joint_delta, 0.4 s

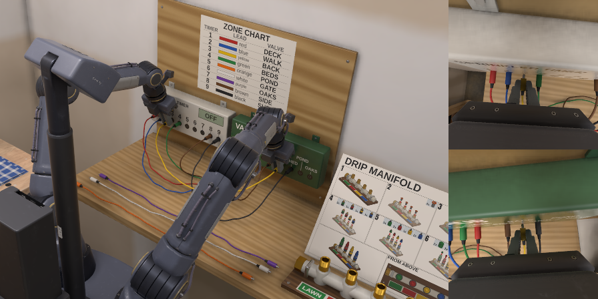R joints -8 28 4 74 -29 59 17, 612 -205 133, 43 0 -91, 0 -100 0, 10. L joints -4 27 4 73 -27 59 13, 612 234 134, 42 0 -91, 0 -100 0, 11. Torso joints 414. Base. Camera -671 -812 1026, 73 46 -52, 57 -82 7

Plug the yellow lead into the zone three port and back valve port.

R502528499462498498493490 L503528500462501498492489 B499500500
